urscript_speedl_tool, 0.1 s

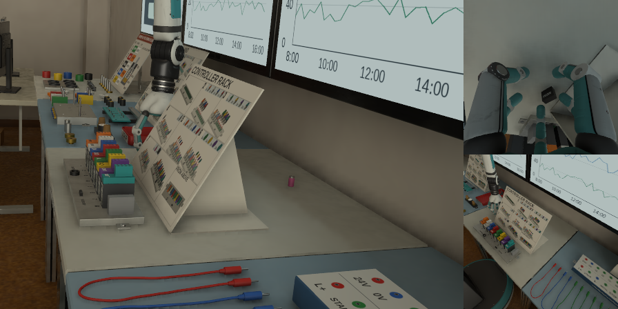R -165 348 1405, -4 99 -13, -16 -13 -98, 72, tips 0 -44 146, 42 -13 146, 26 35 146, -26 36 146, -42 -13 146. Base. Camera 1160, 2 24 97, 100 -9 0

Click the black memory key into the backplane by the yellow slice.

speedl(in_tool([0.004, -0.004, 0.023, 0.00, 0.00, 0.00]), a=5)
rq_move(146)
set_thumb([0.000, -0.010, 0.009])
set_index([0.022, -0.010, 0.009])
set_middle([0.018, 0.021, 0.009])
set_ring([-0.013, 0.011, 0.009])
set_little([-0.022, -0.010, 0.009])
set_base([0.000, 0.000, 0.00])
